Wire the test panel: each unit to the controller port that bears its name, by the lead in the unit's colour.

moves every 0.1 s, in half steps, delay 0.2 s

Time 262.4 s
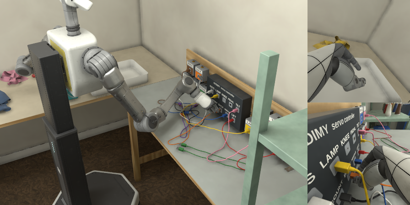C531 R576759652556579523540499408000t517540634i517563635m507549568r489547560e478743605 L407733779582550527531500405013t515470634i516429635m507453580r489457571e289712725

R518500509t505537481
R518502511t505537481
R518504509t505537481
R509502505t505537481
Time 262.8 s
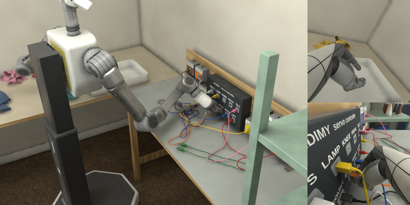C531 R577759653557579523540499408000t517540633i517563635m507549568r489547560e479743606 L407733779582550527531500405013t515470634i516429635m507453580r489457571e289712724

R502500500t505537481
R500500498t505537481
R500500498t505537481i508462479
Rt505537481
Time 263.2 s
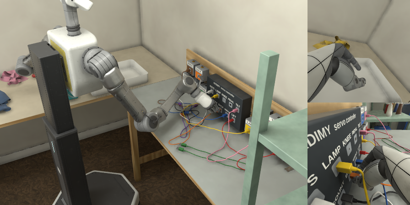C531 R577759653557579524540499408000t517540633i517563635m507549568r489547560e478743605 L408733779582550527531500405013t515470634i516429635m507453580r489457571e289712724

Rt505537481
Rt505537481
Rt504533484i507466482m500500501r500499501
R502500502t501516494i503483493m500499505r500498505
Rt499497500i500502499m499499510r500497508
R504500501t498491501i499507500m499499507r500500507
Rt498490501i499508501r500499506
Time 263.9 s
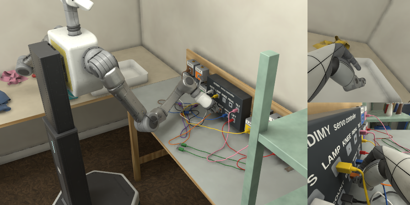C531 R577759653557579524540499408000t517539634i517564635m507548571r489545563e478743605 L407733779582550527531500405013t515470634i516429635m507453580r489457571e289712724

R500498498t498491501i499506501m500500502
R484486493t499494500i500502500m500500502e498502490
R467468484m500500502e491506483
R450454480500492500500t500499500i500499500m500500502e480512469
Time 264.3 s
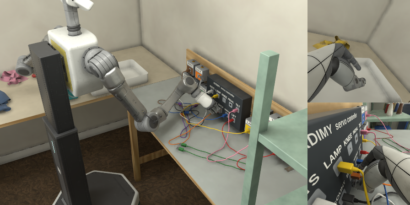C531 R577759653557579524540499409015t515529635i516572636m507547577r489544571e478743604 L408733779582550526531500405013t515470634i516429635m507453580r489457571e289712724

R436450481500476500500m500500502e471514448
R433454487500466500500t501503500e467514439
R436460493502462500500e469510438
R439466501502462500500t501503500e473506442
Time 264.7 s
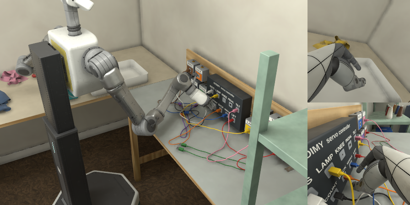C531 R566749650554579530550499414016t515527634i516571636m507547580r489544571e473746594 L407733779582550526531500405013t515470634i516429635m507453580r489457571e289711724

R442470506500460500500e478500445
R446476514500460500500e483498450
R451478519502462500500e488496455
R453484522502462500500e491494459
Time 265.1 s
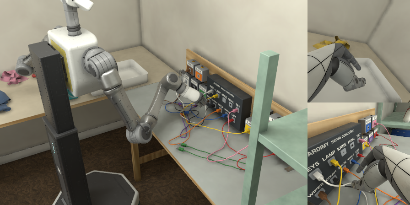C531 R553742651543578545573499431012t515530634i516571636m507547580r489544571e468747583 L408733779582550526531500405013t515470634i516429635m507453580r489457571e289712724

R456488526502460502500e495492460
R459494530502460502500e500492464
R464498535502462500500e502490467
R468504538502462500500
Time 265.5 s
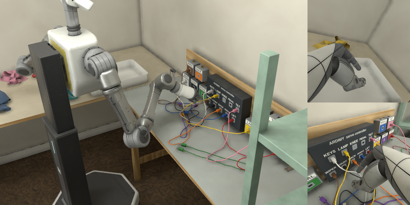C531 R542739657529578556589500455012t515531634i516571636m507547580r489544571e467745574 L408733779582550526531500405013t515470634i516429635m507453580r489457571e289712724

R473510541502460500500
R475518545502460500500
R480524548502462502500
R488532549502462502500
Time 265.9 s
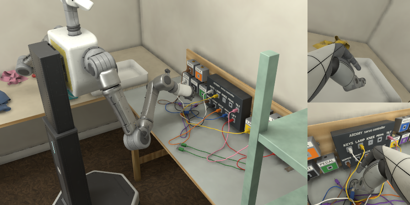C531 R535741667512578562598499482012t515531634i516571636m507547580r489544571e468743569 L408733779582550526531500405013t515470634i516429635m507453580r489457571e289712724

R493540550502462500500e532480486
R499550549502462500500
R502558548502462502500
R507558537502468502500
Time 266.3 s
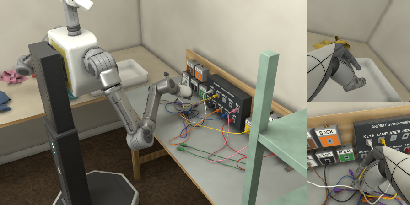C531 R531749678494577563600500510012t515531634i516571636m507547580r489544571e475739567 L408733779582550527531500405013t515470634i516429635m507453580r489457571e289712725

R506552523502478500500
R506536509502488500500
R502516502
hold
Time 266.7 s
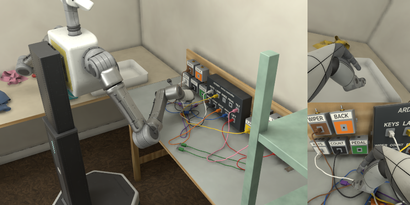C531 R532761685480577561595500530012t515531634i516571636m507547580r489544571e479737567 L408733779582550526531500405013t515470634i516429635m507453580r489457571e289712724

hold
R496498503
R480500516498506498500
R465504531496512499500
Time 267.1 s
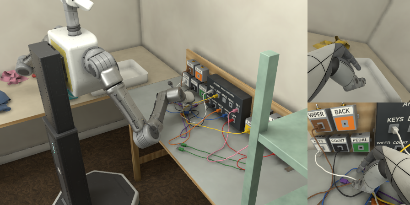C531 R532762685480577561595500531012t515531634i516571636m507547580r489544571e479737568 L408733779582550527531500405013t515470634i516429635m507453580r489457571e289712724

R456508540494520499500
R457512542491526497500e446544573
R465516535491526497500
R476520527492524499500
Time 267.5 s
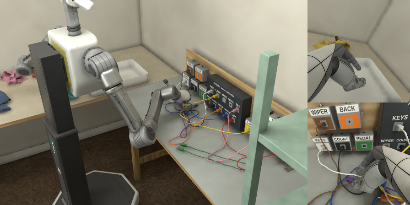C531 R525763692487579560598501521012t515531634i516571636m507547580r489544571e469745580 L408733779582550527531500405013t515470634i516429635m507453580r489457571e289712724

R485524519494516499500
R494526511498510498500
R509518506500508500500
R521506506500508500500
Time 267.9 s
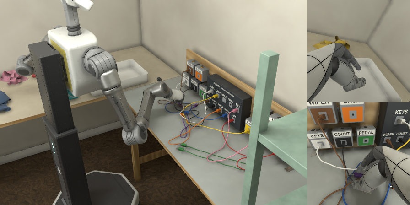C531 R521768698496582557600500506012t515531634i516571636m507547580r489544571e462750589 L407733779582550526531500405013t515470634i516429635m507453580r489457571e289712724

R530500507500508500500
R530502507500508500500
R521508504500506500500
R513514502
